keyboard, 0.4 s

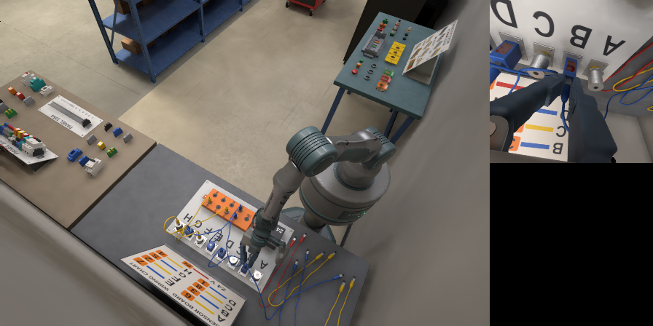R 78 1178 277, -23 86 -46, 86 -5 -51, 12. Base. Camera 1254, 4 84 55, 100 -5 0

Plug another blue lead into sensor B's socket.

> r1 z10
